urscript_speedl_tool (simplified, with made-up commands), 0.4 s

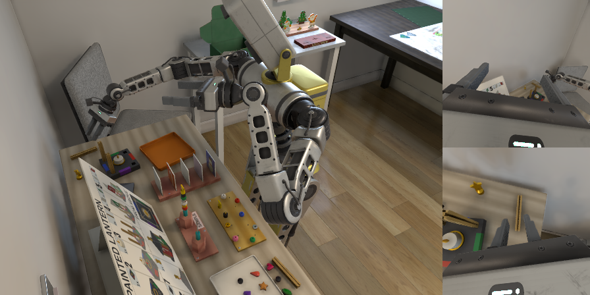R -553 918 1197, -54 74 -40, -74 -19 64, 32. L -126 490 817, -98 7 21, 22 19 96, 110. Base. Camera 1003, -1 64 77, 100 1 0

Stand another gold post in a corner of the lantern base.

right: speedl(in_tool([-0.040, -0.003, 0.049, -0.10, 0.41, 0.57]), a=5)
right: rq_move(182)
left: speedl(in_tool([0.000, 0.000, 0.000, 0.00, 0.00, 0.00]), a=5)
left: rq_move(0)
set_base([0.000, 0.000, 0.000])
